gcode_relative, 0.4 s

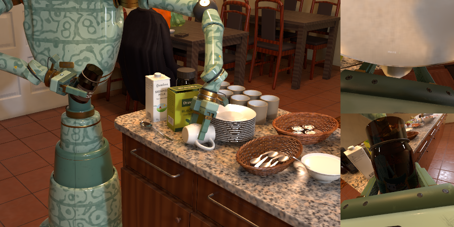R 344 137 1059, 15 96 -23, 99 -16 -1, 73. L 407 522 939, 29 -25 -92, 88 45 15, 74. Camera 1774 534 1533, -93 -7 -36, -8 100 2

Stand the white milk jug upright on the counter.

T1 G91 G1 X0.0 Y-0.1 Z0.0 A0.0 B0.0 C0.0 S62.8
T2 G91 G1 X5.3 Y-9.6 Z7.5 A0.0 B0.0 C0.0 S68.4
